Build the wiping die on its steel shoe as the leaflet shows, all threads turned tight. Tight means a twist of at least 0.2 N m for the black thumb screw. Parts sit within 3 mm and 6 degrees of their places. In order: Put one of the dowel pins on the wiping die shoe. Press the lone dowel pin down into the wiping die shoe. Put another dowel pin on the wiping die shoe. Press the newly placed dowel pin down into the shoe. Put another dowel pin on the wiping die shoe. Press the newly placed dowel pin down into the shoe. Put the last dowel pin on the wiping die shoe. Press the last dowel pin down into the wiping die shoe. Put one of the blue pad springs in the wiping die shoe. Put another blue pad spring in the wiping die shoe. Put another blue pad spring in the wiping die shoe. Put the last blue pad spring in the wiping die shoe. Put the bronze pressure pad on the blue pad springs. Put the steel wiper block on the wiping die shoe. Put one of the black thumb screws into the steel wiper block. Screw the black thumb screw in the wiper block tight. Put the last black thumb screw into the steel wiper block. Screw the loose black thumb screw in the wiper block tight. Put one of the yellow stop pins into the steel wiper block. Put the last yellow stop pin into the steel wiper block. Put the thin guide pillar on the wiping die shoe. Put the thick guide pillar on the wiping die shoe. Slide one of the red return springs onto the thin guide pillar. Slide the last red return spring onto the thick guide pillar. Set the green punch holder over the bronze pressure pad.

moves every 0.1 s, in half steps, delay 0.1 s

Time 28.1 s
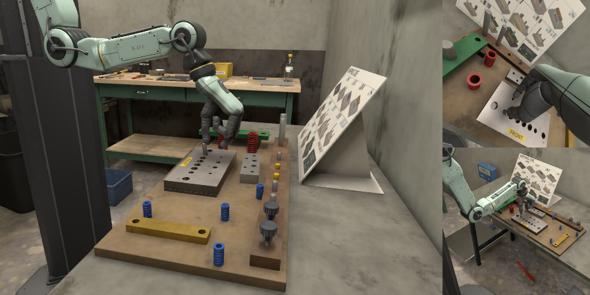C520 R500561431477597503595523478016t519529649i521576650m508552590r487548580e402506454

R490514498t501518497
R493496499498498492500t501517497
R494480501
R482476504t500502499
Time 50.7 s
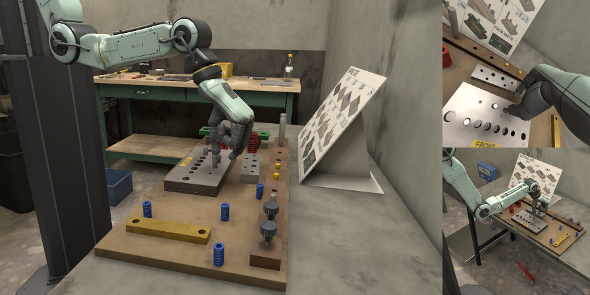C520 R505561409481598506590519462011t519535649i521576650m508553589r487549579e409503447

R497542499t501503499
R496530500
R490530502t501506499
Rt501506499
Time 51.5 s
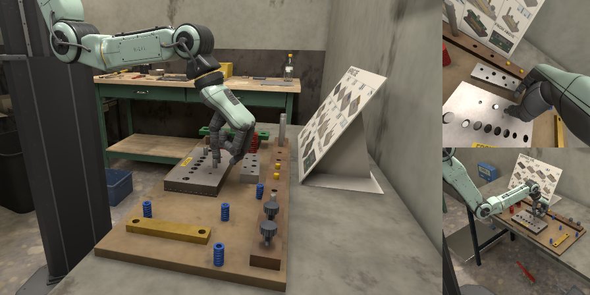C520 R506563408480598507590521462011t519534648i521576650m508553589r487549579e410502446

R496498500t501507500
R500490496
R512480479497500495500
R525474458496500491500t500497500
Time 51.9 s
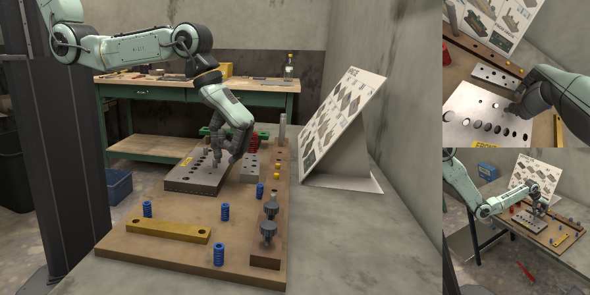C520 R506562408481598506590520462005t520541648i521576650m508553589r487549579e409503446

R537484437496500486500t500495500
R544498423495500485500
R547506416495500485500
R547506416495500485500
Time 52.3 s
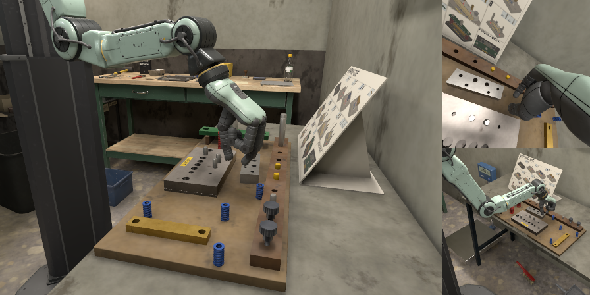C520 R515560393490599503592510461009t520537648i521576650m508553589r487549579e416498438

R546504417495500485500
R545504420493500485500
R537504432493500485500
R528504450495500489500
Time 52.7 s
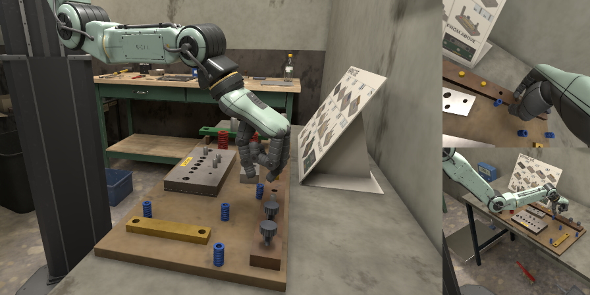C520 R524561377499600500592501462009t520537648i521576650m508553589r487549579e423493430

R514502474
R505498491498502496500
hold
hold
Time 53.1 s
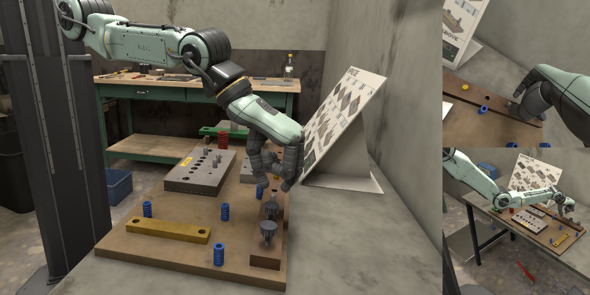C520 R528561370504600498592496461009t520537648i521576650m508553589r487549579e427489426

R500516500
R500530500t500501500
R500532500500498500500t499504500i500496500
R500526500
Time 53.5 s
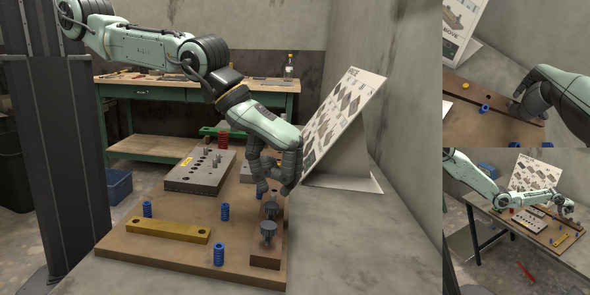C520 R528564370504600498592495461009t520537648i521576650m508553589r487549579e427489426

R498516501i500496500
Rt500503500i500496500
Rt500503500i500496500
Rt500503500
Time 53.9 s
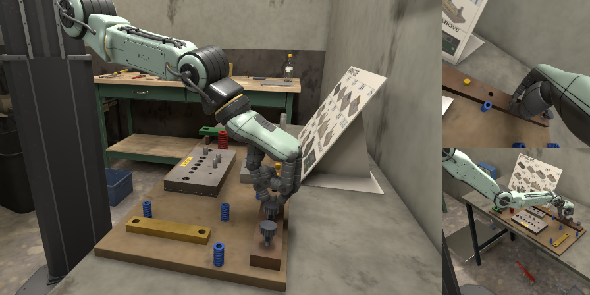C520 R528568370505600498592495462002t519541648i521571650m508553589r487549579e428488425

Rt500499500i500499500
Rt501506498i501494498m500500499r500500499
Rt502513496i502487495m500500496r500500496
Rt502517494i503483493
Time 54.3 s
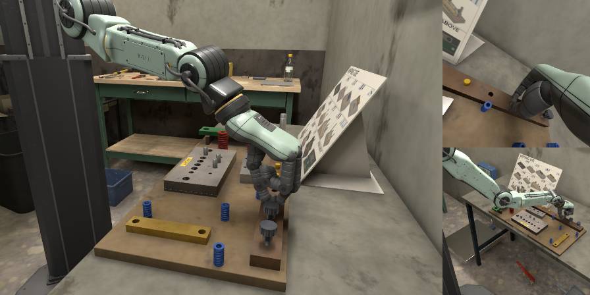C520 R528568370505600498592495462001t519541648i521570650m508553589r487549579e428488425

R500498500i503485494m500500496r500500496
R500488500t502516495m500500496r500500497
R500478500m500500496r500500497
R500470500m500500496r500500497
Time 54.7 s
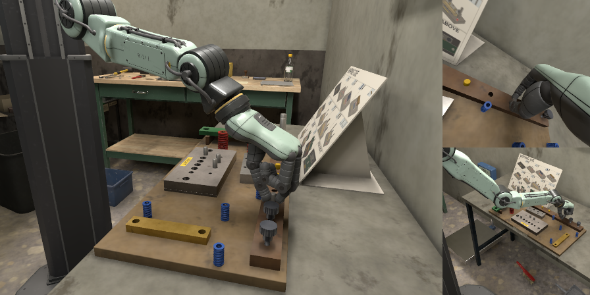C520 R528567370505600498592495462000t519543648i522568649m508553584r487549574e428488425

R497466503m500500496r500501497
R481466516
R461468531m500500497r500501497
R443478544m500501497
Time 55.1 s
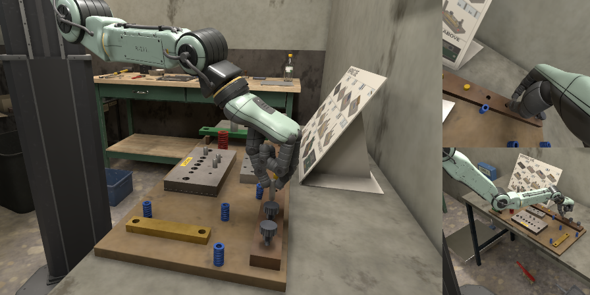C520 R526560371505600498592495462000t519543648i523568649m508553579r487549571e424491428

R429490552
R423500558t503516495m500501498r500501498
R426502559
R426502559
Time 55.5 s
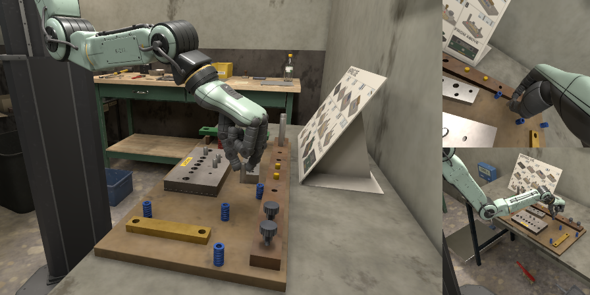C520 R512557382505600498592494462000t519543648i523568649m508554576r487550568e408502439

R425500557
R423500558
R425502557
R440510546
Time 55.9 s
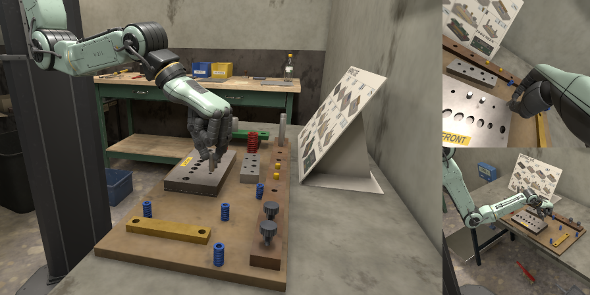C520 R496557395505600498592494462000t519543648i523568649m508554576r487551567e391508451

R460520532
R479518516
hold
R500502500
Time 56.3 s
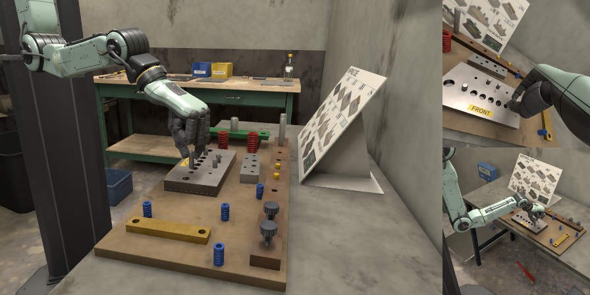C520 R486559403505600498592494462000t519543648i523568649m508554576r487551567e381509458

hold
hold
R500504500
R500510500
